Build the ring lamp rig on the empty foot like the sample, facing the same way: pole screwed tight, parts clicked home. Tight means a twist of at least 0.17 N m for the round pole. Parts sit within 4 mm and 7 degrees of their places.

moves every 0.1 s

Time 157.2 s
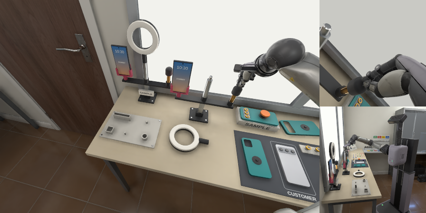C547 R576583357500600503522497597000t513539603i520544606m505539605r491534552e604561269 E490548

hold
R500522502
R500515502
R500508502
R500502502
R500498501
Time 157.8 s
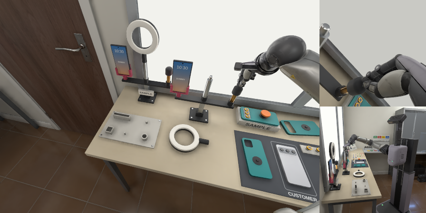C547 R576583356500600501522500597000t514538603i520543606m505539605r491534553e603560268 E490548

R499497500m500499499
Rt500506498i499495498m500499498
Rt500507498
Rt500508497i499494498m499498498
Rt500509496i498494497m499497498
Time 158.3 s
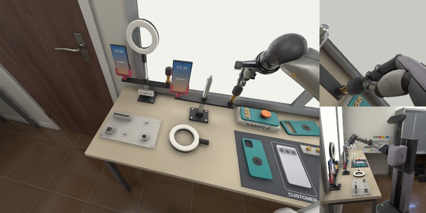C547 R575582356500600500522500597000t514538603i521543606m505539604r491534553e603559268 E490548

Rt500510496i498493497
Rt500510496m500496498r500500499
R499497499500501500500t501510496i498493497
R496488498500503500500t500501499i499500499m500504500r501500500
R490481497500507500500t499484502i501513501m501518502r500500502
R476488492500517500500t499473502i500520501m501526502r500500504
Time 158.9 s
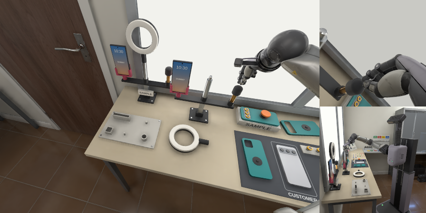C547 R574579355500600500526500597000t514537603i521546606m505543604r492534552e602557268 E490548

R461502487500527500500t499473501i500521500m500521501
R452519483500534500500i499515499m500515500
R450530482500536500500
R451537482500537500500m500504500
R451539483500536500500
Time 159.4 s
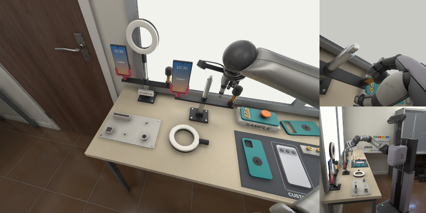C547 R556587349500600500565501576045t513511604i520568605m506568605r491534556e595546277 E490548

R451540483501536500500
R450540483501536500500
R450540483501537500500
R450540482500537500500e446501543
R451540482500536500500
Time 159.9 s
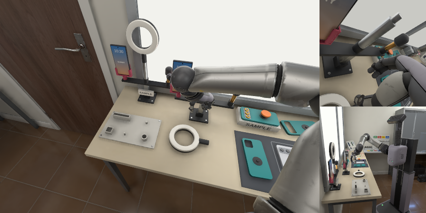C547 R536604342500600500595500532046t513510604i520568605m506568605r491534556e574539294 E490548

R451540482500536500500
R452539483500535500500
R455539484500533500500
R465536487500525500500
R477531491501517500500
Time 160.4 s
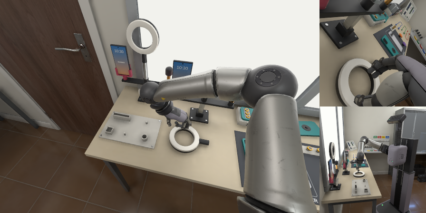C547 R517621335501600500599499484046t513510604i520568605m506568605r491534556e553546307 E490548

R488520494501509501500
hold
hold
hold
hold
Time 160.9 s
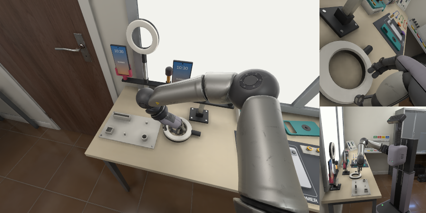C547 R514626334500600500597500476046t513510604i520568605m506568605r491534556e549549309 E490548

hold
hold
R500499500
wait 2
R494500511500501500500
R487500523499503499500
R482500531499504499500
R482499531
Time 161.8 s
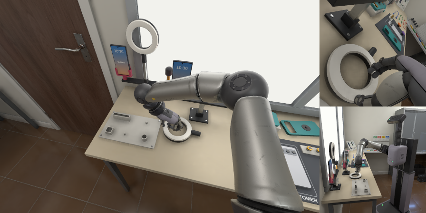C547 R511626340501600499596499473046t513510604i520568605m506568605r491534556e544552310 E490548

R487499521500502500500
hold
hold
hold
hold
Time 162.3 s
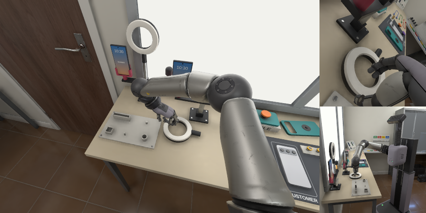C547 R508626345500600499596499472046t513510604i520568605m506568605r491534556e539554311 E490548

R499508500501500500500t500505500i500496500m500496500
R499516500t500506500i500495500m500495500
R499522500501500500500i500495500m500495500
R499522499t500504500i500495500m500495500
R499516499t500503500i500495500m500495500
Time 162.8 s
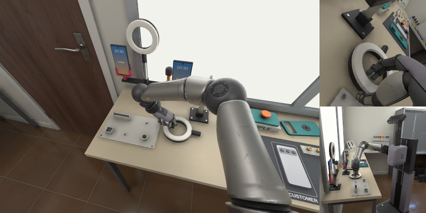C547 R508633346500600500596500472033t513516604i520562605m506562605r491534556e538557312 E490548

Rt500503500i500495500m500495500
Rt500503500i500495500m500495500
Rt499503501i500495500m500495500
Ri500495500m500495500
Rt500504500i500495500m500495500
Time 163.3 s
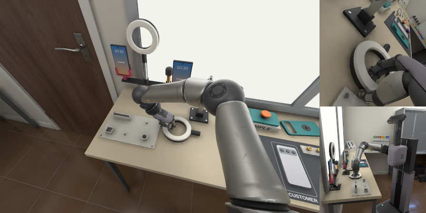C547 R508635346500600500596500472022t513520605i520555606m506555606r491534556e538558312 E490548

Rt500503499i499498499m500498499
Rt501510497i499496498m499496498r500500498
Rt501517495i499494498m499494497
Rt501515496r500500497
Rt501511497i499495499m500495498
Rr500500498
R500493499r500500498
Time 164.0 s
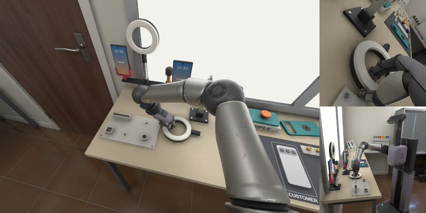C547 R508635346500600500596500472020t513522604i520555605m505554605r491534552e538559312 E490548

R500482499r500500498
R500469499
R501460499501501501500r500500498
R503455500501503503500
R505453500502505505500t500512497i500493498m500493497r500501498e512470490
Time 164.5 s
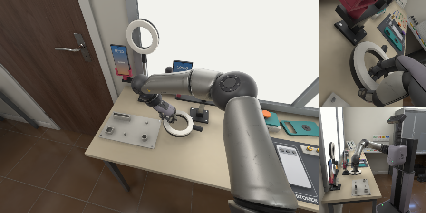C547 R508621346498600501595502470020t513522604i519555605m505555605r491534549e541552310 E490548

R507451501502507507500t501514497r500501498e515469487
R509450501503509508500t501515496i499492498m499492497
R512449502504512511500r500501498
R514448503506514513500
R517448503508517515500
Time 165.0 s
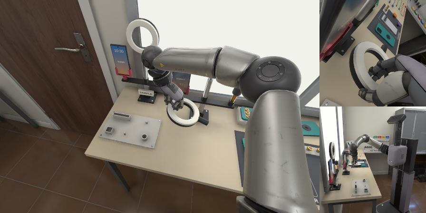C547 R513599347484598509588519456020t512523604i520555605m505555605r491536547e550540304 E490548

R519449504509518516500
R520451504511520517500
R520453504512520517500
R521456504514521517500
R521459504516522517500
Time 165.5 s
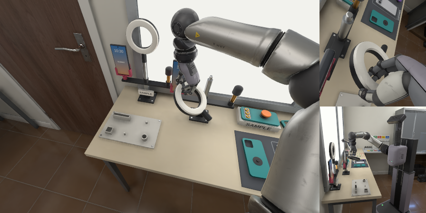C547 R521579350466588533564548439020t512523604i520555605m505555605r491536547e566534295 E490548

R521461504517523516500
R521463503518523515500
R520464504519523514500
R520465504521523512500e531506477
R520466504522523511500
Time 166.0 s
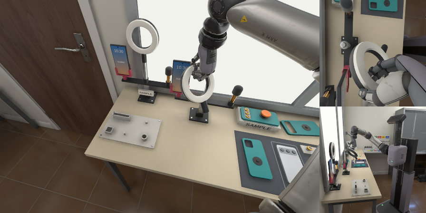C547 R530563354466566567529575441020t512523604i520555605m505555605r491536547e580534285 E490548

R520467505523523510500
R520467505523524508500
R519467505524524506500
R518467506524524505500
R518467506525523503500
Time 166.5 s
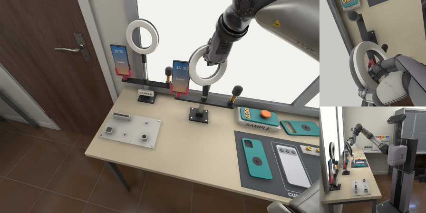C547 R539549357489534593503594466020t512523604i520555605m505555605r491536547e589536276 E490548

R518468507525523501500e506503494
R517470507524523500500e503504499
R515477507521521499500e501504502
R512487506518517498500
R508496504512512498500
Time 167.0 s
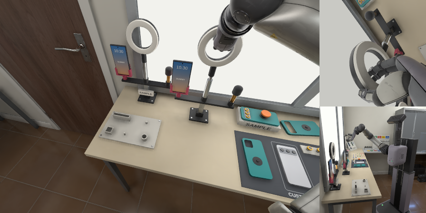C547 R547538361518504598498600497020t512523604i520555605m505555605r491536547e590536275 E490548

hold
R501500500
R499500499501501500500
hold
hold
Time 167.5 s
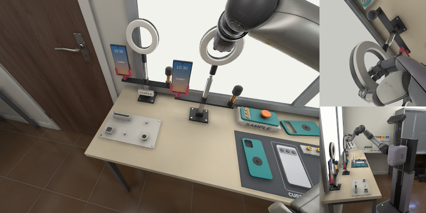C547 R548538361523500597498600501020t512523604i520555605m505555605r491536547e590537275 E490548

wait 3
R499501500498500501500
R499502501496501502500
R499502501496501502500
hold
hold
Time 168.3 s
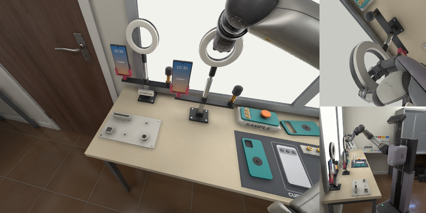C547 R549539361523504597496600497020t512523604i520555605m505555605r491536547e589536276 E490548

R499499499
hold
Rt500515496i499492497m500491496
hold
hold
R499500499501501499500
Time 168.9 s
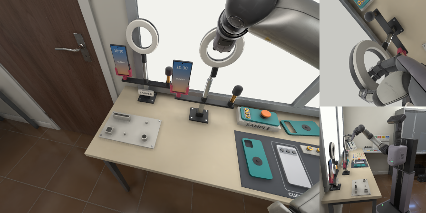C547 R549539361523504597496600497020t511522604i519554605m505554605r491536547e589536276 E490548

R499502499
R499504499
R499504499500500500500
R499505499
R499506500
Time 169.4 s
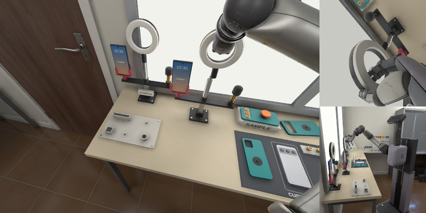C547 R549541361524503597497600498020t511522604i519554605m505554605r491536547e590537276 E490548

R499507500
R499499500t503517495m500494497
Ri500496499m500495498
hold
hold
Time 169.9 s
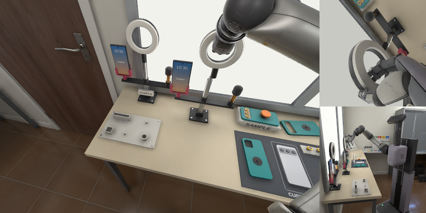C547 R549541361524503597497600498020t512521604i520553605m505554605r491536547e590537276 E490548

hold
hold
R499497500
R499496500
hold
Ri499493498m499492497
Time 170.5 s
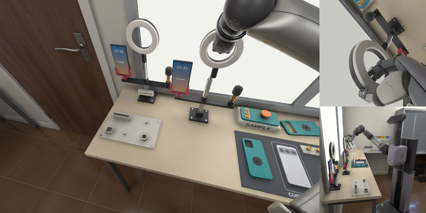C547 R549540361524504597497600497020t512522604i520554605m506555605r491536547e590536276 E490548

R499498499
hold
hold
hold
R499499500501500501500
R499499500502500502500
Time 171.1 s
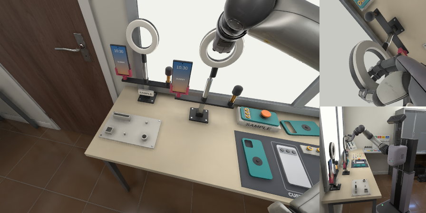C547 R549540361524503597496600498020t512522604i520554605m505555605r491536547e590536276 E490548

R499500500502500503500
R499502499
R499503499
R498504499
R498505500
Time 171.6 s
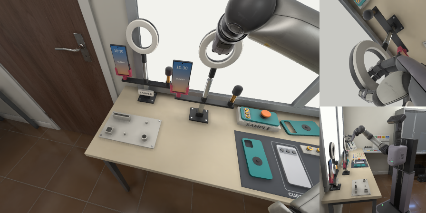C547 R549541361524502597494600499020t512522604i520554605m505555605r491536547e590537275 E490548

R499506500
R499506499
R499506499
R499506499
R499505499
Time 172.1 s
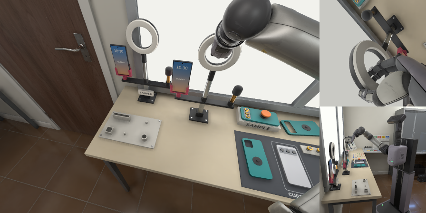C547 R549544361524502597494600499020t512522604i520554605m505555605r491536547e591539275 E490548

R499505499
R499504500
R499499499
R499498500
hold
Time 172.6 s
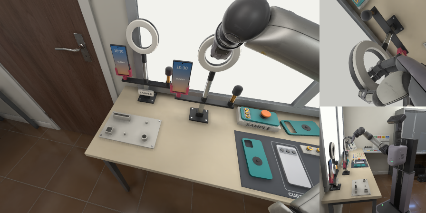C547 R549544361524502597494600499020t512522604i520553605m505554605r491536547e591539275 E490548

R499499500
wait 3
Rt505527489i499488496m500488494r500500501
Rt507540479i498481492m499481490
R499503499t507542476i497480491m499480489
R499508499t506542476i496478491m497478489
